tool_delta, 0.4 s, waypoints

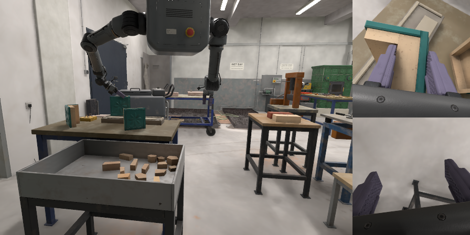R 270 194 1701, -4 100 2, -36 -3 93, 94. L -431 132 1619, 76 61 22, 28 0 -96, 44. Base. Camera 1141, 0 18 98, 100 -1 0

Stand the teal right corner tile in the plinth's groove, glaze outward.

R500501500 L496475490539500471489 B500500500
